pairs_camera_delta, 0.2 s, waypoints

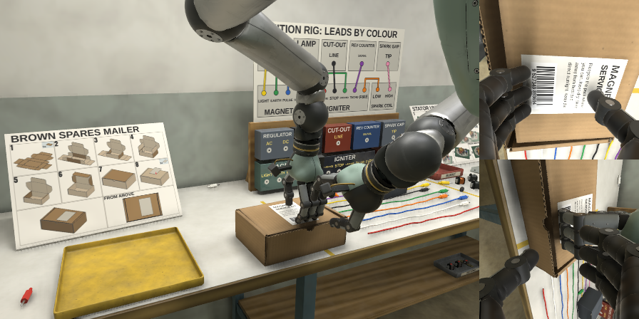R 191 101 705, -31 45 83, -28 -88 38, 42, tips 0 -31 145, 23 29 147, 0 29 146, -23 29 147. L 143 118 821, -5 92 38, -41 -36 84, 59, tips 0 39 145, 23 -37 146, 0 -37 146, -23 -38 146. Base. Camera 416, -1 -97 -25

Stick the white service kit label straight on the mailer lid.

R: position x=+0 y=+0 z=+0 grip=+1 thumb thumb_x=+0 thumb_y=+0 thumb_z=+0 index index_x=+0 index_y=+1 index_z=+0 middle middle_x=+0 middle_y=+0 middle_z=+0 ring ring_x=+0 ring_y=+0 ring_z=+0 | L: position x=+1 y=+7 z=-2 rotation rx=+0.1 ry=-0.1 rz=+0.1 grip=+8 thumb thumb_x=+0 thumb_y=+0 thumb_z=+0 index index_x=+0 index_y=-6 index_z=+0 middle middle_x=+0 middle_y=-7 middle_z=+1 ring ring_x=+0 ring_y=-4 ring_z=+0 | base forward=+0 left=+0 turn_left=+0.0
